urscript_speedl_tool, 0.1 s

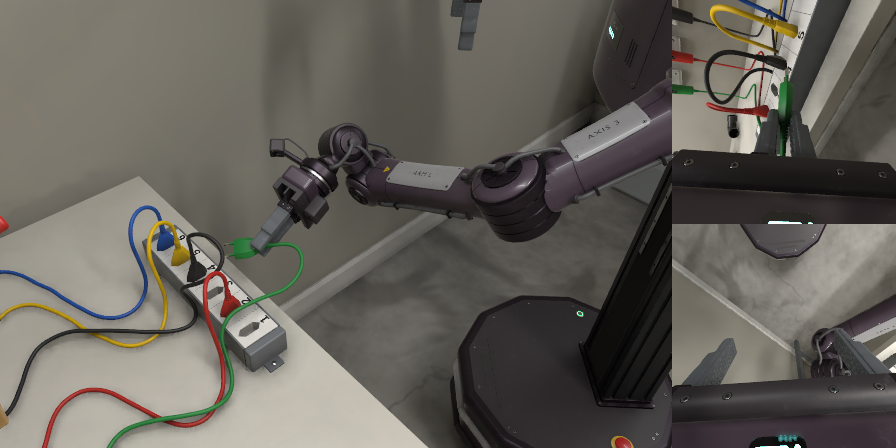R 193 384 881, 0 100 0, -5 0 -100, 110. L -116 636 653, -60 41 -68, 13 90 42, 12. Camera 703, 0 67 74, 100 0 0

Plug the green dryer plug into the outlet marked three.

speedl(in_tool([0.000, 0.000, 0.000, 0.00, 0.00, 0.00]), a=5) # right
rq_move(0) # right
speedl(in_tool([0.005, -0.027, -0.011, -0.08, 0.08, 0.41]), a=5) # left
rq_move(255) # left
